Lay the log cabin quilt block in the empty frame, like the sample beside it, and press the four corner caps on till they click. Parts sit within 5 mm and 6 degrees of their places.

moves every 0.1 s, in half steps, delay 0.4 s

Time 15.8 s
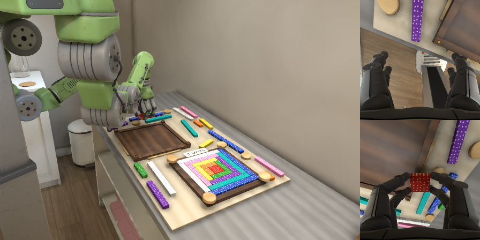C525 R463625536500600499422500563040t518472647i518528646m482528646r482472646e455578461 L419627515500600500578500437126t518574647i518426647m482426647r482574647e368588462

Rt500504498 B505495514
B504496512
Rm500494498 B503497510
B503498508
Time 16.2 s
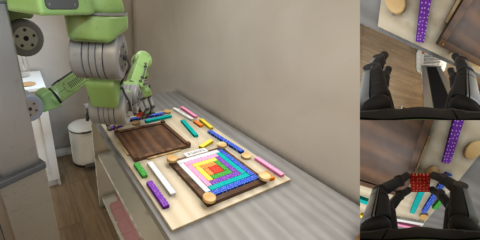C525 R460625540500600499419500558040t518473646i518528646m482528646r482472646e456578465 L417627517500600500581500442126t518574647i518426647m482426647r482574647e369588461

hold
B501499502
B501499504
B503497508
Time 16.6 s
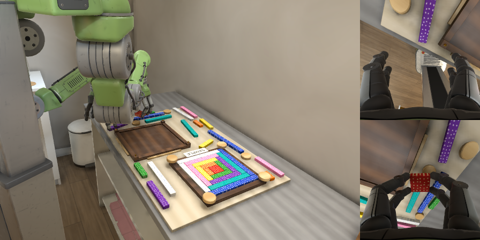C525 R458625542500600499417500556040t518473646i518528646m482528646r482472646e457578467 L416627517500600500583500444126t518574647i518426647m482426647r482574647e370588460

B503497508
Rt500504500
hold
hold
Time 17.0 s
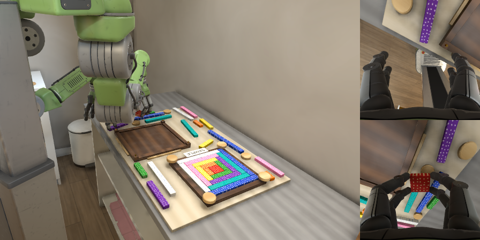C525 R457625543500600499416500555040t518473646i518528646m482528646r482472646e457578468 L416627518500600500584500445126t518574647i518426647m482426647r482574647e370588460

Ri500494498
hold
hold
hold
